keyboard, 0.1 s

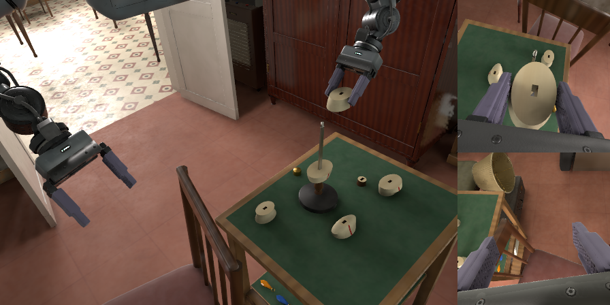R -268 430 424, 59 68 -43, -59 0 -81, 94. L 231 498 788, -54 68 -50, -68 0 73, 57. Base. Camera 820, -8 63 77, 99 12 0

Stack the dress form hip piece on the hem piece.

L> a8 s8 x12
